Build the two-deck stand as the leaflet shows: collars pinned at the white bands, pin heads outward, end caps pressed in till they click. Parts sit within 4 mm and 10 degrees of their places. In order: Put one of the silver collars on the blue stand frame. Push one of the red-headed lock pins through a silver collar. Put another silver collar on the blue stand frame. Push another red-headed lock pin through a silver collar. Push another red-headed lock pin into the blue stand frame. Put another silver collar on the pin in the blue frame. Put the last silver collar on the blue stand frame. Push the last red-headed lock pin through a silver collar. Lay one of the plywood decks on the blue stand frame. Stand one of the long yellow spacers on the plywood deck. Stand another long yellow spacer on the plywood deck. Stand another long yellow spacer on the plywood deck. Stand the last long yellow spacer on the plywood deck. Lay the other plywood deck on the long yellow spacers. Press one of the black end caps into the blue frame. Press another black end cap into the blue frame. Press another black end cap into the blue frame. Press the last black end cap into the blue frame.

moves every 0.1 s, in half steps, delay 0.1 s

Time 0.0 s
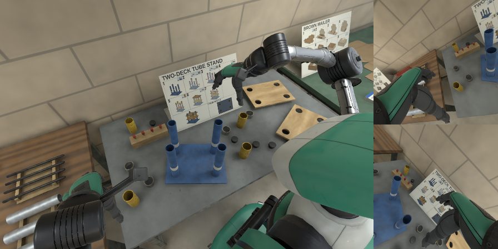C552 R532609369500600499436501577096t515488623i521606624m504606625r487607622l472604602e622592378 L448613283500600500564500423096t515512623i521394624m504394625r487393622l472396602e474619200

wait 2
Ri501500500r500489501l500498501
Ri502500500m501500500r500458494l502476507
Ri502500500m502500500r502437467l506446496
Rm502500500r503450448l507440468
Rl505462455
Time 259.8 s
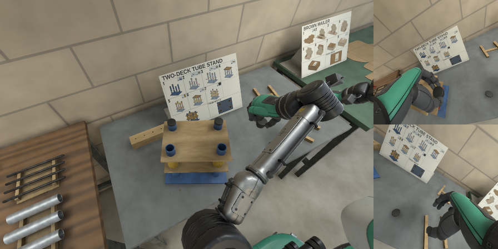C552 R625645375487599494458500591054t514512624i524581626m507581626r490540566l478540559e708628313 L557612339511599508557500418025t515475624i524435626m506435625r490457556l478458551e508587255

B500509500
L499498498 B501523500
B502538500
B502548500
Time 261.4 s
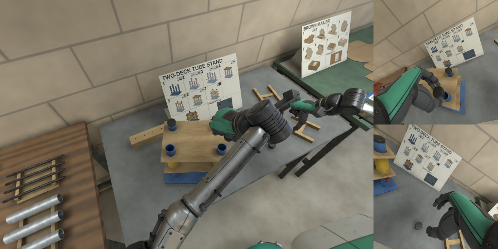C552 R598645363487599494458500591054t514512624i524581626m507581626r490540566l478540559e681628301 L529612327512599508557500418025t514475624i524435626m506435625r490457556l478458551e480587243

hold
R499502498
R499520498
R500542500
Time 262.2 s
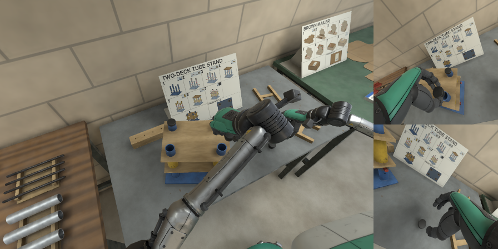C552 R597662363487599494458500591054t514512624i524581626m507581626r490540566l478540559e683630299 L529612327511599508557500418025t514475624i524435626m506435625r490457556l478458551e480587243

R497568500
R499546498
R499522498500498500500
R500506500
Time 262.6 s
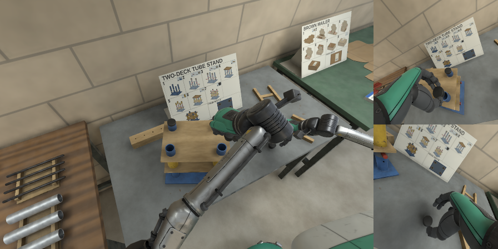C552 R597675363488599494458500591054t514512624i524581626m507581626r490540566l478540559e684632297 L529612327511599508557500418025t514475624i524435626m506435625r490457556l478458551e480587243

hold
hold
R502516499500502500500
R504532499
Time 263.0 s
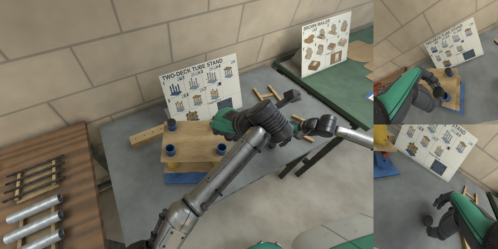C552 R597676363487599494457500590054t514512624i524581626m507581626r490540566l478540559e684632297 L529612327511599508557500418025t514475624i524435626m506435625r490457556l478458551e480587243

R504538499
R503536500
R500534500
R500528500
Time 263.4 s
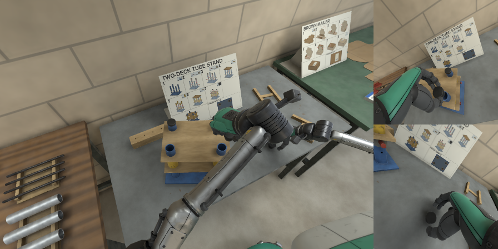C552 R598684363488599494458501591054t514512624i524581626m507581626r490540566l478540559e684633297 L529612327511599508557500418025t514475624i524435626m506435625r490457556l478458551e480587243

R500516500
hold
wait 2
Rt501506500i500495500m500495500
hold
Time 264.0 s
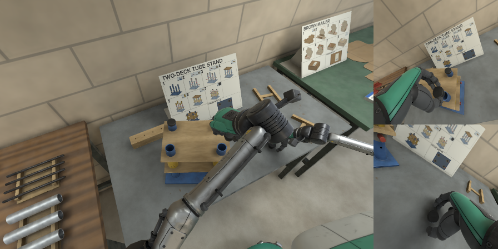C552 R598687363488599494458500591054t514512624i524581626m507581626r490540566l478540559e684634297 L529612327511599508557500418025t514475624i524435626m506435625r490457556l478458551e480587243

Rt500506500i500495500m500495500
Rt500504500i500495500m500495500
Rt500504500i500494500m500495500
Rt500504500i500494500m500494500
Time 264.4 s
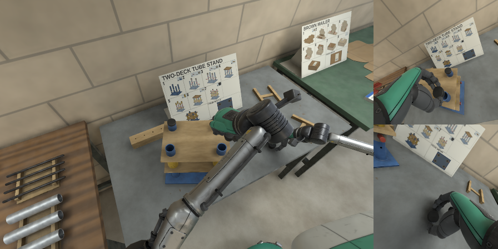C552 R598687363488599494458500591041t515519624i524575626m507575626r490540566l478540559e684634297 L529612327511599508557500418025t514475624i524435626m506435625r490457556l478458551e480587243

Rt500504500i500494500m500494500
Rt500504500i500494500m500494500
Rt500504500i500494500m500494500
Rt500499500i500499500m500494500
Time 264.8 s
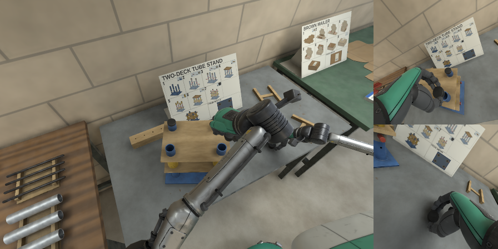C552 R598687363488599494458500591030t515523625i524567626m507567626r490540566l478540559e684634297 L529612327511599508557500418025t514475624i524435626m506435625r490457556l478458551e480587243

Rt500507499i499496499m500497499r500500499
Rt501516496i499494498m499495497r500500497l501500498
Rt502523494i499491497m499493496
Rt502521494i499491497m499492496r500500497l501500497
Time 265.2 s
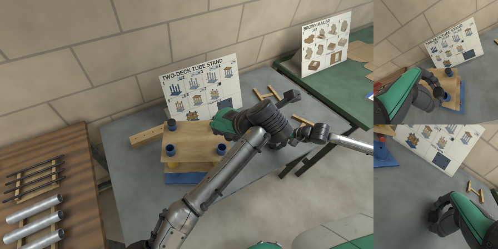C552 R598687363488599494458500591027t515523625i524565626m506565626r490540565l479540559e684634297 L529612327511599508557500418025t514475624i524435626m506435625r490457556l478458551e480587243

Rt502521494i499489497m500490496r500500497
Rl500500498
Rr500500497l500500498
hold
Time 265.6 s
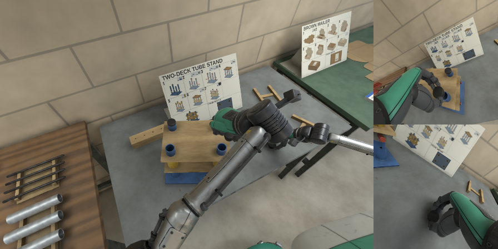C552 R598687363488599494458500591025t515525624i524565625m506565625r490540561l479540555e684634297 L529612327511599508557500418025t514475624i524435626m506435625r490457556l478458551e480587243

Rr500501497l500501498
R500488500 L487502499500508500500
R502470499r500501498l500501498 L466506500500520500500
R499454498 L435510502500534500500i498511496m500508497
